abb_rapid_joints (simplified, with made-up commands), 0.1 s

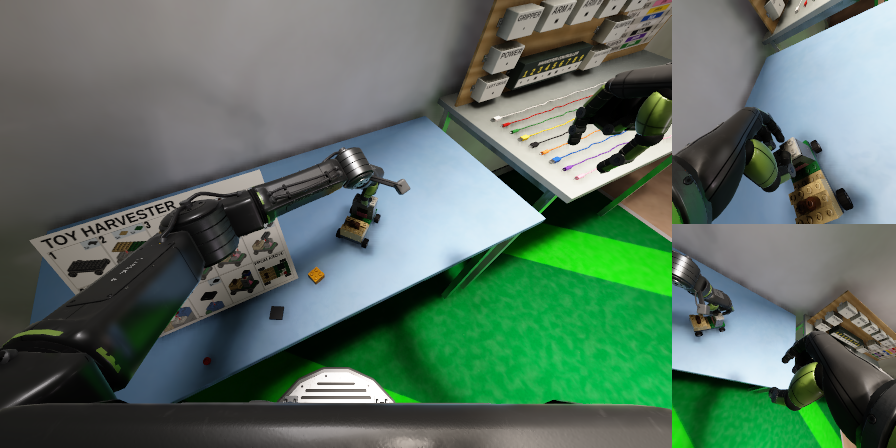R joints 67 81 -31 118 88 -90 25, 401 -360 1173, -1 0 -100, 99 17 -1, 27, tips 15 17 124, 15 76 125, 6 43 74, -10 41 66, -21 39 60. L joints 63 1 -76 63 37 -57 40, 586 -96 860, 2 -1 -100, -90 43 -2, 7, tips 18 -32 106, 18 -63 108, 6 -43 74, -10 -40 66, -22 -39 60. Torso joints 457. Base. Head 0 54. Camera 96 -3 1416, 59 0 -81, 0 -100 0
T_ROB_R: MoveAbsJ [66.6,81.3,-31.2,118.4,88.1,-89.9,25.0], v10, fine, tool0;
T_ROB_R: g_MoveTo 27.3;
T_ROB_R: Set_thumb [14.9,17.2,124.3];
T_ROB_R: Set_index [14.7,75.8,125.4];
T_ROB_R: Set_middle [6.4,43.2,74.1];
T_ROB_R: Set_ring [-9.8,40.7,65.8];
T_ROB_R: Set_little [-21.5,39.2,59.7];
T_ROB_L: MoveAbsJ [62.7,1.5,-76.3,62.7,36.6,-56.5,40.4], v10, fine, tool0;
T_ROB_L: g_MoveTo 6.6;
T_ROB_L: Set_thumb [17.6,-31.5,106.4];
T_ROB_L: Set_index [17.9,-62.8,107.6];
T_ROB_L: Set_middle [6.2,-43.5,74.2];
T_ROB_L: Set_ring [-9.6,-40.2,66.3];
T_ROB_L: Set_little [-21.5,-39.0,59.6];
Set_torso [456.8];
Set_base [0.0,0.0,0.0];
Set_head [0.0,54.0];

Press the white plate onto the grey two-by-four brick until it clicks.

T_ROB_R: g_MoveTo 27.4;
T_ROB_R: Set_thumb [15.0,17.2,124.3];
T_ROB_R: Set_index [14.7,75.6,125.5];
T_ROB_R: Set_middle [6.4,43.4,73.5];
T_ROB_R: Set_ring [-9.9,40.6,65.0];
T_ROB_R: Set_little [-20.8,39.0,59.3];
T_ROB_L: MoveAbsJ [61.9,0.8,-76.7,61.4,35.5,-56.1,40.9], v80, fine, tool0;
T_ROB_L: g_MoveTo 6.8;
T_ROB_L: Set_thumb [17.5,-31.4,107.0];
T_ROB_L: Set_index [17.3,-63.0,108.0];
T_ROB_L: Set_middle [6.2,-43.5,74.3];
T_ROB_L: Set_ring [-9.7,-40.2,66.4];
T_ROB_L: Set_little [-21.4,-39.0,59.6];
Set_base [-0.1,0.1,0.0];
